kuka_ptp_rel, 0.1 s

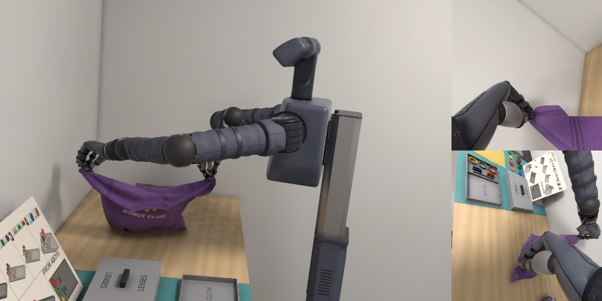R joints 77 15 -80 131 58 -93 47, 326 43 1062, 6 -24 -97, 49 85 -18, 0, tips 14 40 126, 20 53 126, 4 51 126, -12 47 121, -28 49 109. L joints 81 44 -94 84 17 -18 56, 738 170 1064, 60 -8 -79, -65 53 -54, 0, tips 12 -38 125, 18 -50 125, 3 -50 125, -12 -47 122, -27 -49 109. Torso joints 773. Base. Camera -99 1748 1536, 21 -95 -21, -97 -24 9

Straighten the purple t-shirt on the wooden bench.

R: PTP_REL {A1 1.10, A2 -0.07, A3 1.52, A4 -0.15, A5 2.28, A6 -0.93, A7 -0.46}
L: PTP_REL {A1 0.23, A2 -0.62, A3 0.54, A4 -0.42, A5 0.00, A6 0.43, A7 -0.05}
